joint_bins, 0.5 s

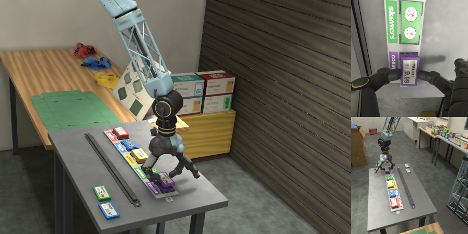R joints 38 79 -11 73 27 29 -48, 613 -541 44, 5 -1 -100, 96 -27 5, 34, tips 0 -30 158, 30 111 168, 0 27 160, -30 111 168. Torso joints 878. Camera -317 -1491 846, 65 65 -39, 73 -68 10

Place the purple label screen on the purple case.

129 130 129 127 128 126 127 51 128 128 128 128 129 127 128 129 129 128 130 127 128
